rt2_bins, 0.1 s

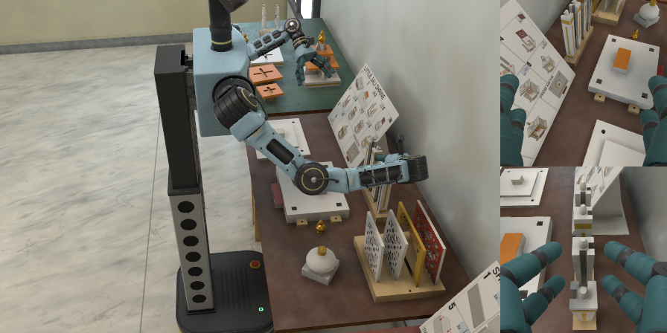R 566 -134 205, 0 84 -54, 100 0 0, 37, tips 19 -27 131, 19 26 131, -19 26 131, -19 -27 131. L 412 312 296, 28 -77 -58, -94 -34 0, 112, tips 19 66 131, 19 -66 131, -19 -66 131, -19 66 131. Base. Camera 24 -1365 1198, 6 79 -62, 99 -10 -3

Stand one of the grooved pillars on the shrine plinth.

0 128 128 128 128 128 128 171 128 128 128 128 128 128 128 128 128 128 128 128 128 128 128 128 128 128 0 128 128 128 128 128 128 128 128 128 128 128 128 128 128 128
